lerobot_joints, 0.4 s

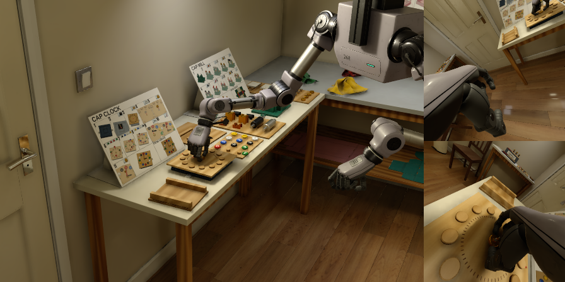R joints 21 16 72 38 -65 -42, 572 -345 34, -1 -2 -100, 84 54 -1, 16, tips 16 25 109, 23 68 109, 5 43 74, -11 40 66, -27 38 59. L joints -9 39 127 45 -73 -7, 419 330 173, 0 0 -100, -87 50 0, 28, tips 16 -17 109, 24 -76 110, 5 -43 74, -11 -40 66, -27 -38 59. Torso joints 619. Base. Camera 1546 1363 1037, -47 -78 -42, -86 51 0
{"right_j1.pos": 21.4, "right_j2.pos": 16.0, "right_j3.pos": 71.6, "right_j4.pos": 37.7, "right_j5.pos": -65.1, "right_j6.pos": -41.9, "right_grip.pos": 17, "right_thumb_x.pos": 15.8, "right_thumb_y.pos": 24.7, "right_thumb_z.pos": 108.7, "right_index_x.pos": 22.8, "right_index_y.pos": 68.2, "right_index_z.pos": 109.4, "right_middle_x.pos": 5.0, "right_middle_y.pos": 43.3, "right_middle_z.pos": 74.0, "right_ring_x.pos": -11.3, "right_ring_y.pos": 39.9, "right_ring_z.pos": 66.0, "right_little_x.pos": -27.1, "right_little_y.pos": 37.8, "right_little_z.pos": 59.4, "left_j1.pos": -9.0, "left_j2.pos": 38.8, "left_j3.pos": 126.5, "left_j4.pos": 45.2, "left_j5.pos": -72.6, "left_j6.pos": -6.7, "left_grip.pos": 29, "left_thumb_x.pos": 15.8, "left_thumb_y.pos": -16.7, "left_thumb_z.pos": 108.5, "left_index_x.pos": 23.6, "left_index_y.pos": -76.0, "left_index_z.pos": 109.9, "left_middle_x.pos": 5.0, "left_middle_y.pos": -43.1, "left_middle_z.pos": 73.9, "left_ring_x.pos": -11.3, "left_ring_y.pos": -40.3, "left_ring_z.pos": 65.5, "left_little_x.pos": -27.0, "left_little_y.pos": -37.5, "left_little_z.pos": 59.2, "t1.pos": 618.6, "forward.pos": 0.0, "left.pos": 0.0, "turn_left.pos": 0.0}

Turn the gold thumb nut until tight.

{"right_j1.pos": 40.1, "right_j2.pos": 17.1, "right_j3.pos": 42.7, "right_j4.pos": 50.0, "right_j5.pos": -81.6, "right_j6.pos": -88.5, "right_grip.pos": 8, "right_thumb_x.pos": 15.8, "right_thumb_y.pos": 29.9, "right_thumb_z.pos": 108.7, "right_index_x.pos": 22.7, "right_index_y.pos": 62.0, "right_index_z.pos": 109.4, "right_middle_x.pos": 5.0, "right_middle_y.pos": 43.3, "right_middle_z.pos": 74.1, "right_ring_x.pos": -11.3, "right_ring_y.pos": 39.8, "right_ring_z.pos": 65.7, "right_little_x.pos": -27.2, "right_little_y.pos": 38.0, "right_little_z.pos": 59.3, "left_j1.pos": -8.9, "left_j2.pos": 38.8, "left_j3.pos": 126.5, "left_j4.pos": 45.2, "left_j5.pos": -72.7, "left_j6.pos": -6.8, "left_grip.pos": 29, "left_thumb_x.pos": 15.9, "left_thumb_y.pos": -17.5, "left_thumb_z.pos": 108.4, "left_index_x.pos": 24.1, "left_index_y.pos": -76.0, "left_index_z.pos": 109.9, "left_middle_x.pos": 5.0, "left_middle_y.pos": -43.1, "left_middle_z.pos": 74.0, "left_ring_x.pos": -11.5, "left_ring_y.pos": -40.3, "left_ring_z.pos": 65.6, "left_little_x.pos": -27.3, "left_little_y.pos": -37.7, "left_little_z.pos": 59.1, "t1.pos": 618.6, "forward.pos": -0.1, "left.pos": 0.0, "turn_left.pos": 0.0}
